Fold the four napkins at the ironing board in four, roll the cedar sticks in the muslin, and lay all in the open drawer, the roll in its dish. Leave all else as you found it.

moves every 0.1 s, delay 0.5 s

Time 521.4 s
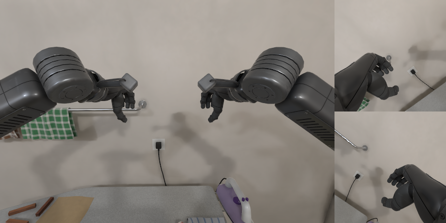C514 R533526362491584553485446583042t515518624i521575626m504575625r488576622l473577609e603544298 L471526362509585552485553417042t515482624i521425625m504425625r487424621l473422609e396537293 E500514

B513555499
B513558499
B514562500
B514564499
B515566499
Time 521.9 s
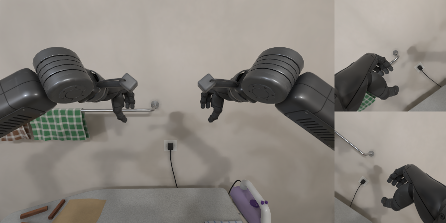C514 R533526362491584553485446583042t515518624i521575626m504575625r488576622l473577609e603544298 L471526362509585552485553417042t515482624i521425625m504425625r487424621l473422609e396537293 E500514

B515568499
B515570499
B515569499
B516570499
B516569499
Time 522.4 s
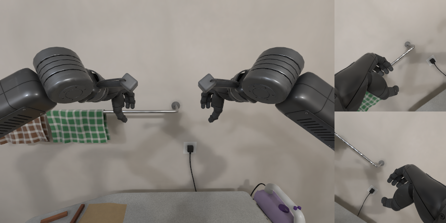C514 R533526362491584553485447583042t515518624i521575626m504575625r488576622l473577609e604544298 L471526362509585552486553417042t515482624i521425625m504425625r487424621l473422609e397537293 E500514

B516568499
B515566499
B514565499
B513561499
B513557499
